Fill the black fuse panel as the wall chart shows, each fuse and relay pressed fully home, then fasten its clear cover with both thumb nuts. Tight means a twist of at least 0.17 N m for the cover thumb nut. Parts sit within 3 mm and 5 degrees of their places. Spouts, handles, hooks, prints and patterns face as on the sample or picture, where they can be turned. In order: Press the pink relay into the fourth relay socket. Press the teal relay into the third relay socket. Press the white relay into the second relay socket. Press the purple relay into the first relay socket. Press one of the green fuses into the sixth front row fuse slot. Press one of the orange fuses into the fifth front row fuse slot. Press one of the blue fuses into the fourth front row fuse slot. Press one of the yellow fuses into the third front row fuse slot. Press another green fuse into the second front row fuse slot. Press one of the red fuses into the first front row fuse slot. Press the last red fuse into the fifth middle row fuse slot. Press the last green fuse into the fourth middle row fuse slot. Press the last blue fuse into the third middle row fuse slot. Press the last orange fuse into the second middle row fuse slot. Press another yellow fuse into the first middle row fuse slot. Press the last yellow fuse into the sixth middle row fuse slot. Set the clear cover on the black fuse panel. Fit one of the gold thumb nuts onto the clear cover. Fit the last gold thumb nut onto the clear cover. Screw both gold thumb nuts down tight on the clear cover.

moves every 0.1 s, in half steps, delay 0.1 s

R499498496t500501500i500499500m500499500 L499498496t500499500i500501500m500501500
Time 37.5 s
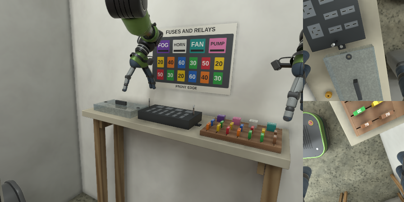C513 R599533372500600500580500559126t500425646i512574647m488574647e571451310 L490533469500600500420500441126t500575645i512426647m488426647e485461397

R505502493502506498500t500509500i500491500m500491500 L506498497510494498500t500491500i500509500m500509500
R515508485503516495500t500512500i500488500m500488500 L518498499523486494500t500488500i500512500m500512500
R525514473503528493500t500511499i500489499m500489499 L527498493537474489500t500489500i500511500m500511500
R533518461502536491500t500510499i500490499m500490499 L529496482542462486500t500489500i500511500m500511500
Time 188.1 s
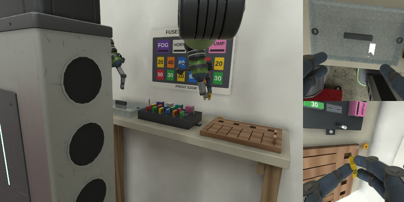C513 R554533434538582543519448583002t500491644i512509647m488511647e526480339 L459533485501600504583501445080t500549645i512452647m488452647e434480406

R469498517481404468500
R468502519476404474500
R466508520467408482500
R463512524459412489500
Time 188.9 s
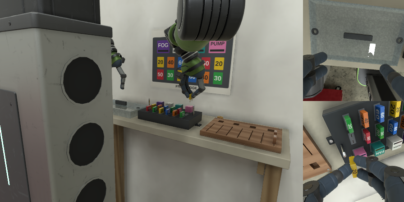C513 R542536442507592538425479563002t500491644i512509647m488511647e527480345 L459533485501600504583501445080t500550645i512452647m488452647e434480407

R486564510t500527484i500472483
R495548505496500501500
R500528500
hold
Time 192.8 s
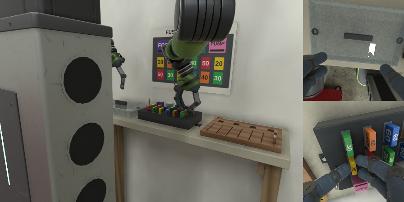C513 R539549444502595530421483559008t500488643i512512647m488514647e526480352 L459534485501600504583501445080t500549645i512452647m488452647e434480406

R549432513492492499500t500500501i500503500m500501500
R583446527486486498500t500498502
R608470541481482495500t500497502
R620492545477478494500
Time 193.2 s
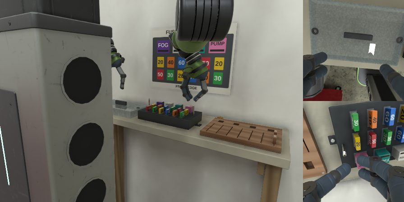C513 R548539446501597525418487555010t500487645i512514647m488514647e527480354 L458533485501600504583501445080t500550645i512452647m488452647e434480406

R622512546477478492500
R620526543477478492500
R607538537481480493500t500499500
R590548532485484495500
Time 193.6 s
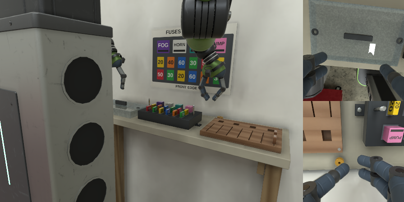C513 R568541454502599512411497545012t500485645i512514647m488514647e532477370 L459534485501600504583501445080t500550645i512452647m488452647e434480406

R563552521490490496500
R538548513
R518532503
R506516499
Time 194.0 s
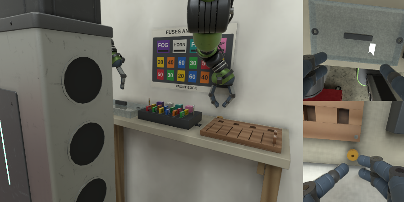C513 R579550458503600506408501540013t500484645i512514647m488514647e537472381 L459534485501600504583501445080t500549645i512452647m488452647e434480406

hold
hold
hold
hold
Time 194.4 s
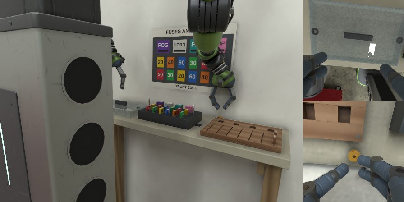C513 R580551458504600506408501540013t500484645i512514647m488514647e538472382 L458533485501600504583501445080t500550645i512452647m488452647e434480406

R500514500t500492500i500508500m500508499 L509504506502500498500
R502528500 L520512516505500497500
R502546500m500507500 L530534526505502495500
R502556500 L534558528
R502554500 L528580523
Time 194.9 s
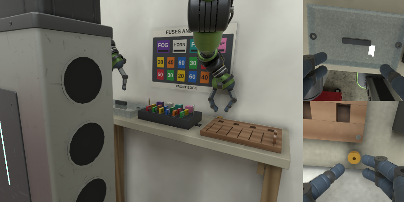C513 R580555459504600506408501540027t500477645i512521647m488521646e538471384 L461536487503600506583501445080t500549645i512452647m488452647e434480408

R502542500 L518588515
R500524498 L509578506
L504558501
L500532498
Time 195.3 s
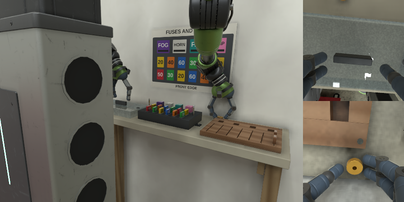C513 R580563459504600506408501540029t500476645i512522647m488522647e540468389 L465550491503600506583500444080t500549645i512452647m488452647e435480413

L500514498
hold
Ri500501500
hold
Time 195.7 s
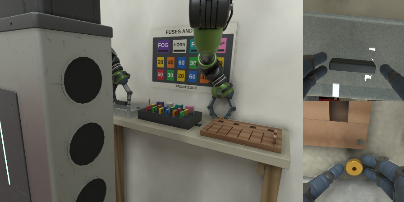C513 R580563459504600506408501540028t500476645i512522646m488522647e540468389 L465554491504600506583500444080t500550645i512452647m488452647e435480414

hold
R501500496t500505500i500496501m500495500 L500498498t500492500i500508500m500508500
R501502494 L502500498t500488500i500511500m500511500
Rm500495500 Lt500488500i500512500m500512500
Rt500505500i500494500m500495500 Lt500498500i500501500m500501500
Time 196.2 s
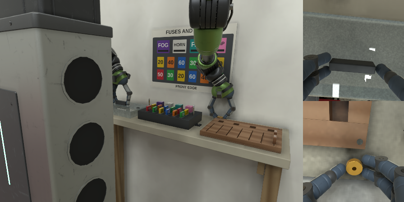C513 R580563459503600506408501540022t500480645i512521647m488519647e540468389 L465554491504600506583500444065t500541646i512459647m488459647e435480414

Lt500496499i500503499m500503499
R503502494t500502499i500497499m500498499 Lt500489498i500508499m500507499
R501490494t500506497i500495498m500493497 Lt500486498i500511499m500510499
R501474494t500511495i500491497m500489496
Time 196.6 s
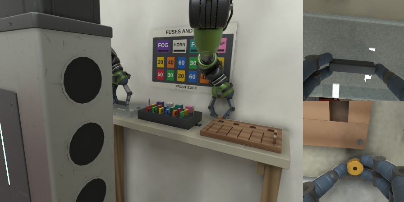C513 R580563459503600506408500540018t500483646i512519647m488517647e540468389 L465555491504600506583500444062t500540645i512460647m488461646e435480414

R499450494t500513495i500491497m500488496 Lt500484497i500514498m500514498
R497430493t500513495i500491497m500488496 L498496498
R496410487500502500500i500491497 L498484498
R497398481500508500500m500488495 L498468498i500514498
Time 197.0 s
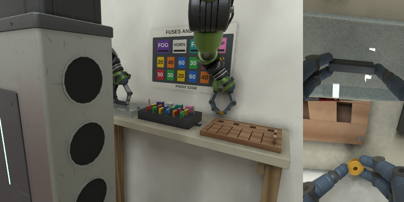C513 R580555458504600506408501540014t500485644i512517646m488516646e539471384 L466555491504600506583501444060t500538645i512461646m488461646e435480414

R498398467500518500500 L500446498
R499408457502528502500 L501430496
R499430449502536502500 L505410495
R499452447502538502500 L514398490
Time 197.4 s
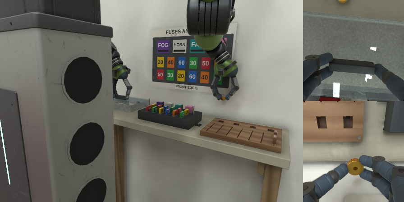C513 R580538453504600506413500550014t500485644i512517646m488515646e537474377 L465546491504600506583500444060t500538645i512461646m488461646e435480413

R501480449500534502500 L541402475
R501498460500526502500 L568420457
R501506474 L593444443
L604462437
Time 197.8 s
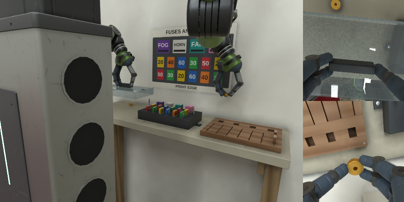C513 R580535445504600506424499565014t500485644i512517646m488515646e536476372 L473531487503600506583501444060t500538645i512461646m488461646e435480410

L609474434
L609484432
L609494432
L611500434
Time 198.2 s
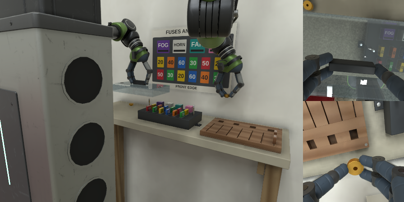C513 R580535445504600506425499566014t500485644i512517646m488515646e536476371 L492527476503600506583501444060t500538645i512461646m488461646e435480406

L611506434498498498500
L611510434
L607518435
L597526442500500498500
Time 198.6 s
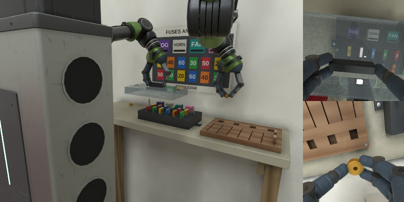C513 R580535445504600506425499566014t500485644i512517646m488515646e536476371 L511528465503600506583501445060t500538645i512461646m488461646e436480407

L573538456
L548546472
L523548486
L509540493
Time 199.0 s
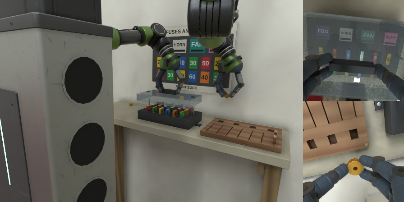C513 R580535445504600506425499566014t500485644i512517646m488515646e536476371 L523535458503600506583501445060t500538645i512461647m488462646e440480409

L500524498
L498510498
hold
hold
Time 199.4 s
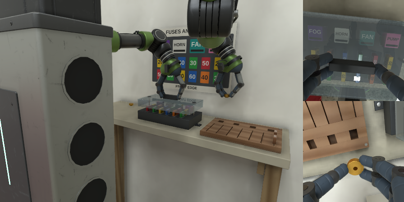C513 R580535445504600506425499566014t500485644i512517646m488515646e536476371 L524540457504600506583500445060t500538645i512461646m488462646e440480409

hold
L498500498
L498504498500500502500
R498498498 L498506498
L498506498
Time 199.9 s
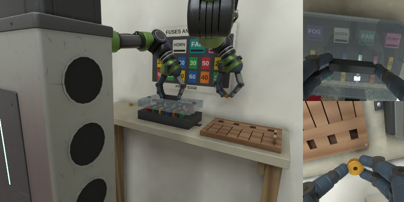C513 R580535445504600506425499566014t500485644i512517646m488515646e536476371 L524540457503600506583500445060t500538645i512461646m488462646e440480409

L498506498
L498508498
L498512498
L500512498
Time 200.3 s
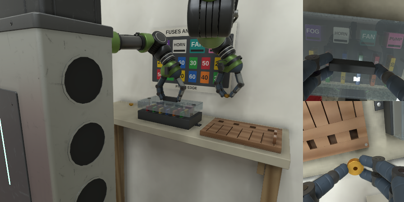C513 R580535445504600506425499566014t500485644i512517646m488515646e536476371 L524542457503600506583501445060t500538645i512461646m488462646e440480409

L500510498
L500508498
hold
L498502498
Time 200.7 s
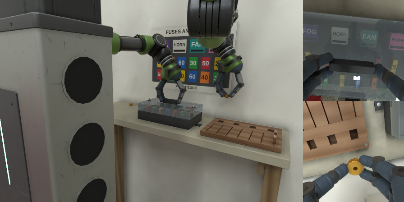C513 R580535445504600506425499566014t500485644i512517646m488515646e536476371 L524545457503600506583501445060t500538645i512461646m488462646e441480410

hold
hold
Rt500514494i500489496m500486494 L498502500t500489499i500511499m500510499
Rt500515494i500488496m500484494 Lt500496500i500504500m500503500
Rt500516493m500484493 L498500500t500501500i500499500m500499500
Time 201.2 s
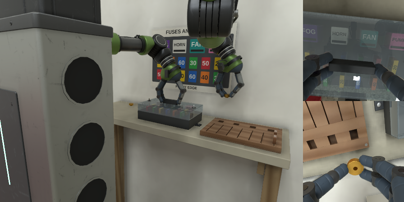C513 R580535444504600506425499566014t500485644i512517646m488515646e536476371 L524545457503600506583501445060t500538645i512461646m488461646e441480410

Ri500487495 Lt500502500i500498500m500498500
Lt500503500i500497500m500497500
L498498498t500504500i500496500m500496500
L498486498t500506500i500494500m500494500
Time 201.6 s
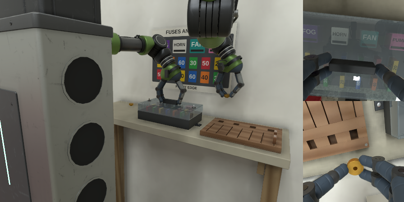C513 R580535444504600506425499566014t500485644i512517646m488515646e536476371 L524545457503600506583501445065t500541645i512458646m488459646e441480410

L496470499i500496500m500496500
L485454514500494500500i500499500
L472446534500488500500
L453452561500478502500
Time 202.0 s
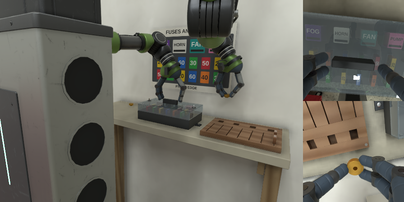C513 R580535445504600506425499566014t500485644i512517646m488515646e536476371 L524542457503600506583501445075t500546645i512454647m488455647e440480409

L437462582498470502500
L425476594498462502500
L421484602498458502500
L419492602498456502500
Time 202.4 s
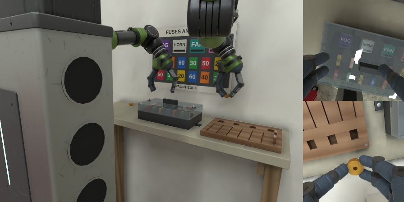C513 R580535444504600506425499566014t500485644i512517646m488515646e536476371 L514534470502600505591500459075t500547645i512454647m488455647e439480410

L419498604498456502500
L419504602498456500500
L419510602498456500500
L419516602498458500500
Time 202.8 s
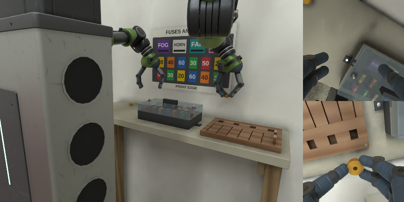C513 R580535445504600506425499566014t500485644i512517646m488515646e536476371 L500534488500600503599500484075t500547645i512454647m488455646e439479414

L419522602498458502500
L422530600498460502500
L425540594498460500500
L435550584500466500500
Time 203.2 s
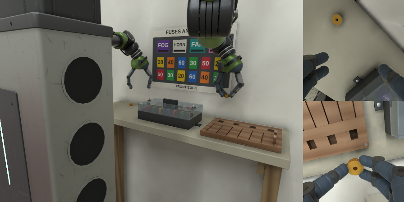C513 R580535445504600506425499566014t500485644i512517646m488515646e536476371 L486537506500600501600500510075t500547645i512454647m488455646e440478422

L446556568500474500500
L463556546500484500500
L477550526500490500500
L490532510502496500500
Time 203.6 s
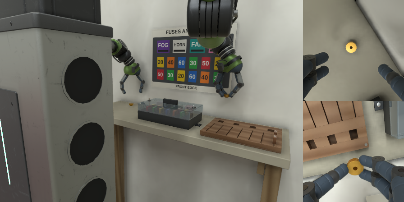C513 R580535445504600506425499566014t500485644i512517646m488515646e536476371 L477547519501600499596500526075t500547645i512454647m488455646e440476431

hold
hold
hold
hold
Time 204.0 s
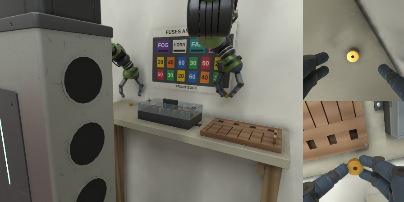C513 R580535445504600506425499566014t500485644i512517646m488515646e536476371 L475551521501600500596500528075t500547645i512454647m488455646e440475433

L501502496t500495500i500504500m500504500
L501506496t500487500i500512500m500512500
L501512496t500487500i500512500m500512500
L501514496t500488500i500512500m500512500
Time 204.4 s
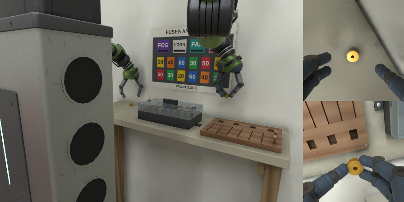C513 R580535445504600506425499566014t500485644i512517646m488515646e536476371 L475552521500600500596500528061t500539645i512461647m488461647e440475433

L501516496t500488500i500512500m500512500
L501518496t500493500i500508500m500508500
L501522496t500492499i500507499m500507499
L498524498t500498500i500503500m500503500
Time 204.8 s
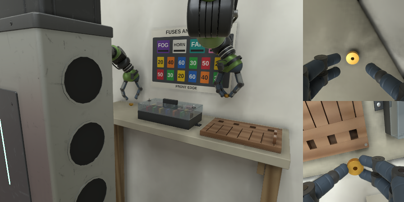C513 R580535445504600506425499566014t500485644i512517646m488515646e536476371 L475555520500600500596500528036t500527645i512473647m488473647e440475434

L500524498t500493499i500506499m500506499
L500522498t500483494i500514496m500514496
L500520498t500498500i500503500m500502500
L500518498t500505502i500497501m500497501
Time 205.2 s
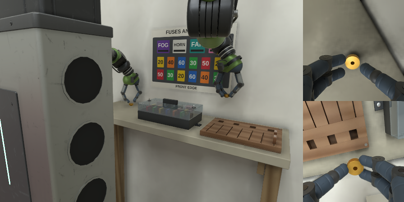C513 R580535445504600506425499566014t500485644i512517646m488515646e536476371 L476560520500600500596500528015t500515642i512483644m488483644e441475435

L498516498
L498514498m500497501
L498510498
L500508498
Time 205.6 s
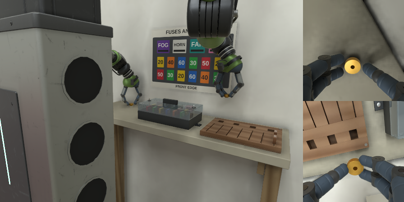C513 R580535445504600506425499566014t500485644i512517646m488515646e536476371 L475563520500600500596500528028t500523645i512478646m488478646e441474437

Lt500501500
hold
hold
Lt500497500i500503500m500504500
L502502498t500496500i500504500
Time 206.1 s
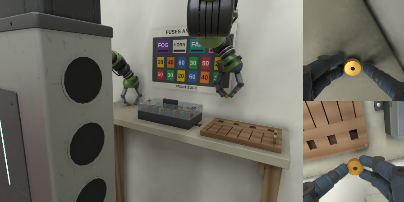C513 R580535444504600506425499566014t500485644i512517646m488515646e536476371 L475563520500600500596500528028t500523645i512478646m488478646e441474437

hold
Lt500496500i500504500m500504500
Lt500496500i500504500m500504500
L498498498t500496500i500504500m500504500
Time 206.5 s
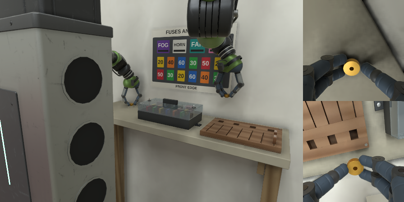C513 R580535444504600506425499566014t500485644i512517646m488515646e536476371 L476563520501600500596500528022t500520645i512481646m488481646e441474438

L498484498t500495498i500503499m500503499
L498466498t500485494i500511496m500511496
L500434498t500477488i500518492m500518492
L501408494
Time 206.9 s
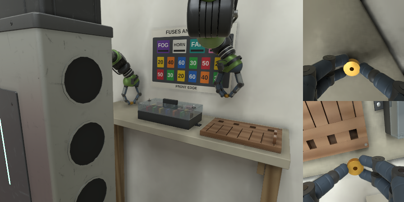C513 R580535445504600506425499566014t500485644i512517646m488515646e536476371 L476560521501600500596499528014t500515644i512485646m488483646e441474437

L506384489t500481491i500517493m500519492
L513370484500504500500
L525366476500512502500
L536370468500522502500
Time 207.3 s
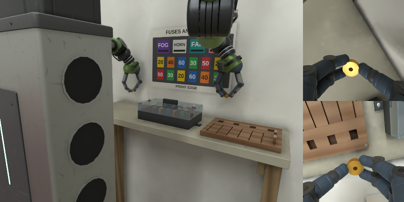C513 R580535444504600506425499566014t500485644i512517646m488515646e536476371 L477541519501600501596499527013t500514643i512485646m488483646e440476431

L545384461502534502500
L550400456502542500500
L553422452502546500500
L553440452502548500500
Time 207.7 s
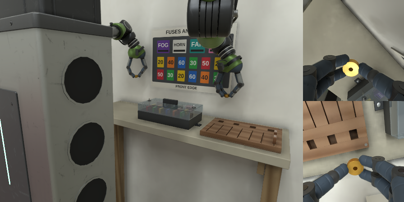C513 R580535445504600506425499566014t500485644i512517646m488515646e536476371 L485522513500600502600500507013t500514643i512485646m488483646e441477428

L553456452502550500500
L551468454502550500500
L551478454502548498500t500483492
L551488454502548498500t500483493
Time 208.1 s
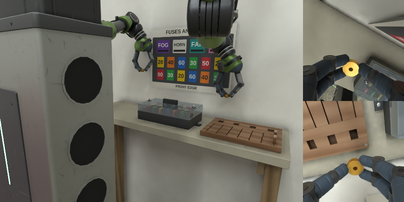C513 R580535445504600506425499566014t500485644i512517646m488515646e536476371 L494514505500600504598501478013t500514643i512485646m488483646e444476428

L551500454502548498500
L553512452502550498500t500481491i500516494m500518493
L557530451504550503500
L555550451504548501500i500515494m500516494
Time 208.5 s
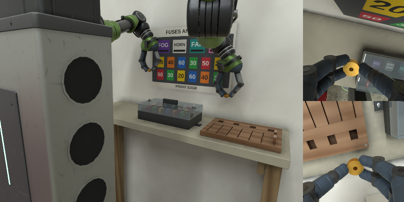C513 R580535445504600506425499566014t500485644i512517646m488515646e536476371 L503515497503600505588500452013t500515644i512486646m488483646e446476428

L548574456502538500500
L537588464500524498500
L523586476500512498500t500482492i500515494
L511570486
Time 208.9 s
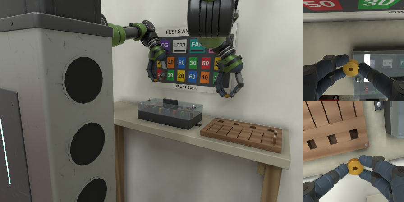C513 R580535445504600506425499566014t500485644i512517646m488515646e536476371 L511527491504600506576501434013t500514643i512485646m488483646e448476427

L503542494
hold
L500504498
hold
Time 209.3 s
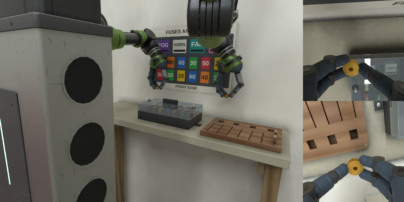C513 R580535445504600506425499566014t500485644i512517646m488515646e536476371 L512535490504600506575501434013t500514643i512485646m488483646e448476426

hold
hold
B496501500
B485505499
Lt500483492i500514494 B470509498
